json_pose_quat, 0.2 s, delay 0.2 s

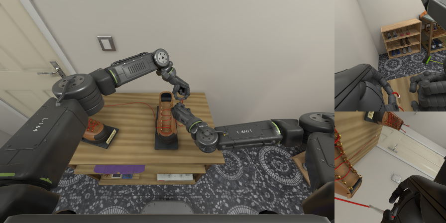R 506 -66 296, 96 -17 -22, 20 98 9, 6, tips 14 26 91, 15 53 92, 6 36 62, -9 34 56, -18 32 50. L 535 -66 309, -42 -3 -91, -25 96 9, 0, tips 15 -33 91, 16 -44 92, 5 -38 54, -8 -35 48, -18 -35 44. Base. Head 0 50. Camera 132 -1 714, 64 0 -77, 0 -100 0
{"right": {"position": [0.506, -0.066, 0.296], "rotation": [0.622, 0.106, 0.775, -0.027], "gripper": 0.006, "thumb": [0.014, 0.026, 0.091], "index": [0.015, 0.053, 0.092], "middle": [0.006, 0.036, 0.062], "ring": [-0.009, 0.034, 0.056], "little": [-0.018, 0.032, 0.050]}, "left": {"position": [0.535, -0.066, 0.309], "rotation": [0.217, 0.135, -0.967, -0.016], "gripper": 0.000, "thumb": [0.015, -0.033, 0.091], "index": [0.016, -0.044, 0.092], "middle": [0.005, -0.038, 0.054], "ring": [-0.008, -0.035, 0.048], "little": [-0.018, -0.035, 0.044]}, "base": [0.000, 0.000, 0.000], "head": [0.001, 0.874]}

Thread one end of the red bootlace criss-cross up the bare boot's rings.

{"right": {"position": [0.511, -0.062, 0.290], "rotation": [0.641, 0.065, 0.763, -0.053], "thumb": [0.014, 0.026, 0.090], "index": [0.015, 0.053, 0.091], "middle": [0.006, 0.037, 0.062], "ring": [-0.009, 0.034, 0.055]}, "left": {"position": [0.534, -0.062, 0.312], "rotation": [0.142, 0.080, -0.984, -0.076], "thumb": [0.015, -0.038, 0.088], "index": [0.017, -0.038, 0.089], "middle": [0.005, -0.038, 0.055], "ring": [-0.009, -0.035, 0.048], "little": [-0.018, -0.034, 0.044]}, "head": [-0.001, 0.873]}
